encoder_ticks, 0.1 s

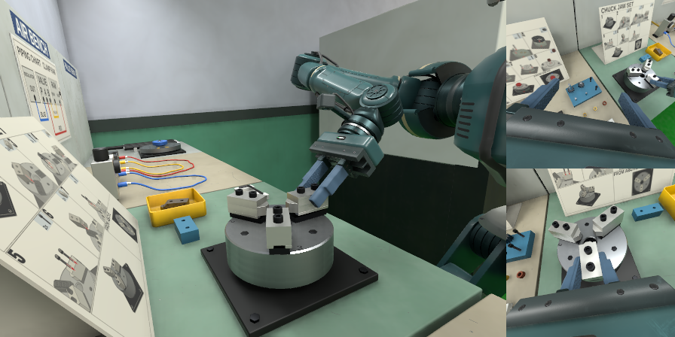R joints 112 30 -110 131 -134 72 100, 455 -41 112, 75 19 -64, 25 -97 0, 31. L joints 55 78 -2 127 -87 90 17, 393 318 318, 76 -25 -60, -40 -91 -13, 110. Torso joints 317. Base. Camera 624 343 263, -19 -95 -24, -98 21 -6
3317,2385,797,3536,521,2870,3185,31,2678,2938,2027,3494,1061,3072,2243,110,317,0,0,2048

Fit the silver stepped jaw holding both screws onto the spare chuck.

3306,2383,792,3535,507,2871,3191,0,2677,2938,2027,3493,1061,3071,2243,110,317,0,0,2048
